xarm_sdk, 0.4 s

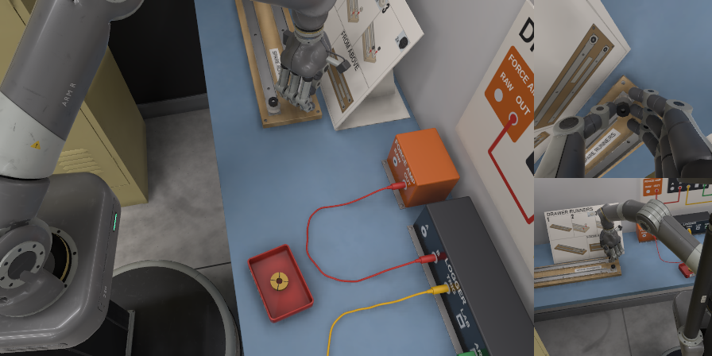R 551 451 60, 0 0 -100, -70 -71 0, 20, tips 0 -23 176, 30 17 177, 0 21 178, -30 19 178. Camera 450 -239 820, -1 52 -86, 100 -6 -5
arm.set_servo_cartesian([550.9, 451.1, 59.8, 179.9, 0.2, -44.6])
arm.set_gripper_position(112)
arm.move_thumb(0.0, -22.5, 176.2)
arm.move_index(30.3, 17.1, 177.3)
arm.move_middle(0.0, 20.8, 178.2)
arm.move_ring(-30.3, 18.9, 177.6)

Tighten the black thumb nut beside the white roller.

arm.set_servo_cartesian([550.0, 451.0, 59.2, 180.1, -0.2, -69.3])
arm.set_gripper_position(26)
arm.move_thumb(0.0, -15.2, 174.1)
arm.move_index(30.3, 16.2, 177.3)
arm.move_middle(0.0, 15.1, 176.4)
arm.move_ring(-30.3, 17.4, 176.6)
